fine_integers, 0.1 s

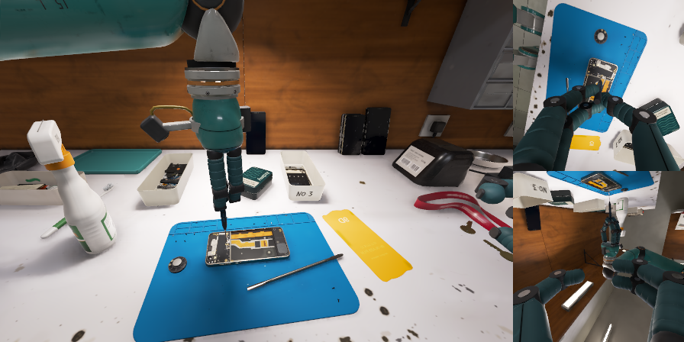R 338 -223 932, 50 87 0, -87 50 -1, 33, tips 0 -26 130, 12 25 131, -12 24 131. L 438 46 872, 0 1 -100, 94 34 1, 0, tips 0 9 145, 12 -7 147, -12 3 143. Base. Head -1 29. Camera 199 -1 1047, 88 -1 -48, -1 -100 0
33814,-22257,93199,-8204,14109,8118,3343,0,-2597,12968,1151,2467,13113,-1151,2445,13069,43755,4590,87186,18001,25737,105,0,0,880,14535,1152,-738,14696,-1152,254,14348,0,0,0,-102,4976

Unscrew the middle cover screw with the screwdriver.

33835,-22228,93202,-8205,14109,8116,3367,0,-2563,12999,1152,2476,13104,-1151,2495,13050,43546,4913,87206,23684,20615,102,0,0,-354,13988,1152,999,13864,-1151,572,14199,-7,-7,1,-102,4946
